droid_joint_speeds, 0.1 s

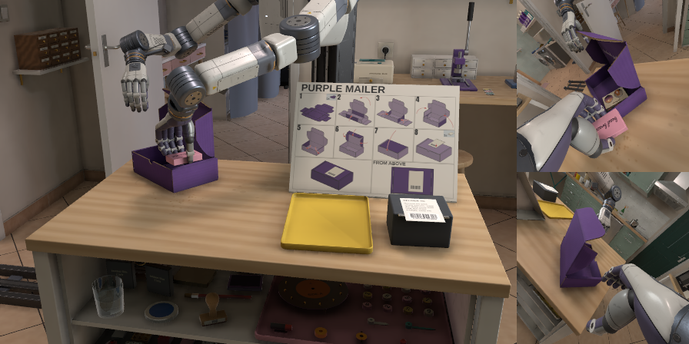R joints 43 37 -49 92 78 -57 -27, 568 -97 163, 1 18 -98, 47 87 17, 78, tips 15 0 124, 21 93 125, 4 93 125, -12 94 122, -28 95 107. L joints 68 32 -78 39 116 -80 -91, 621 274 116, -10 0 -99, 1 100 0, 39, tips 15 -18 124, 20 -73 126, 4 -72 125, -13 -72 122, -27 -70 109. Torso joints 799. Base. Camera 1188 1451 541, -52 -78 -34, -83 56 -1

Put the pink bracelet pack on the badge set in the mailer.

[0.00, 0.00, 0.00, -0.01, 0.00, 0.00, -0.01, 0.18, 0.000, 0.000, 0.000, 0.000, 0.000, 0.000, 0.000, 0.000, 0.000, 0.000, 0.000, 0.000, 0.000, 0.000, 0.000, -0.04, -0.33, -0.02, 0.19, -0.15, 0.26, 0.35, 0.74, 0.000, 0.000, 0.000, 0.000, 0.000, 0.000, 0.000, 0.000, 0.000, 0.000, 0.000, 0.000, 0.000, 0.000, 0.000, -0.001, 0.000, 0.000, 0.00]
